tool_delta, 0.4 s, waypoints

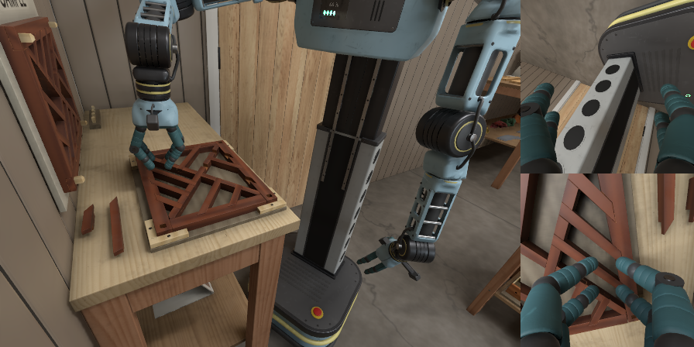R -200 275 484, -6 100 -2, -96 -7 -29, 18, tips 19 -17 131, 19 17 131, -19 18 131, -19 -18 131. L 440 658 587, 5 80 60, -80 39 -45, 112, tips 19 66 131, 19 -66 131, -19 -66 131, -19 66 131. Base. Camera 1220, 3 52 85, 100 -6 0

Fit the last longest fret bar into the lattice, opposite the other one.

R500500500499500500501t500500500i500501500m500500500r500500500 L499500500t500500500r500500500 B501500509
